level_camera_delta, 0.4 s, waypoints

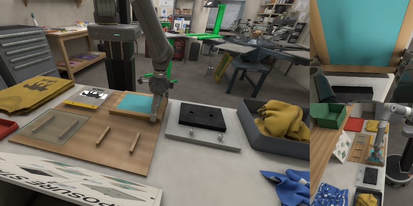R 34 414 575, 0 100 1, 21 -1 98, 152, tips 0 -115 159, 30 107 166, 0 108 166, -30 108 166. Base. Camera 435, 2 56 83, 100 -4 0

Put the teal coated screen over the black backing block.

R475500490500501500500t500521512i500489506m500489506r500487507 B504500531
